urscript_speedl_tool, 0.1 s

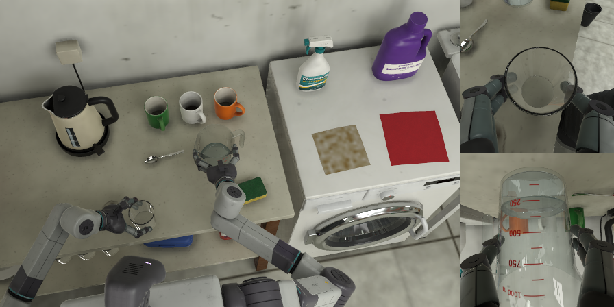R -32 1556 769, -20 43 88, -98 0 -22, 108, tips 0 -63 147, 12 61 149, -12 62 147. L -262 1611 569, 63 70 33, 47 0 -88, 72, tips 0 47 145, 12 -41 147, -12 -41 147. Camera 1663, 1 90 44, 100 -1 0

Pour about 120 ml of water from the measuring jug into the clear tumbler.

speedl(in_tool([-0.029, 0.097, -0.197, 0.12, -0.06, -0.26]), a=5) # right
rq_move(67) # right
set_thumb([0.000, 0.000, 0.000]) # right
set_index([0.000, 0.000, 0.000]) # right
set_middle([0.000, 0.000, 0.000]) # right
speedl(in_tool([0.000, 0.000, 0.000, -0.01, -0.01, 0.02]), a=5) # left
rq_move(141) # left
set_thumb([0.000, -0.028, -0.003]) # left
set_index([0.000, 0.036, -0.005]) # left
set_middle([0.000, 0.036, -0.005]) # left
